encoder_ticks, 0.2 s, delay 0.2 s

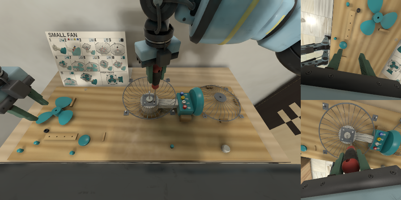R joints 131 16 -84 94 -79 97 -125, 478 -18 261, 1 1 -100, 42 -91 0, 33. L joints 104 77 -57 130 99 -106 -37, 370 352 227, -1 0 -100, 100 -1 -1, 46. Torso joints 366. Base. Head 0 55. Camera 201 0 517, 58 0 -82, 0 -100 0
3538,2227,1088,3121,1145,3153,625,33,3235,2924,1401,3528,3177,840,1628,46,366,0,0,2048,2049,2670

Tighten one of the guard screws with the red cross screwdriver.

3527,2226,1089,3124,1135,3151,553,0,3235,2924,1401,3528,3177,840,1627,46,366,0,0,2048,2049,2670
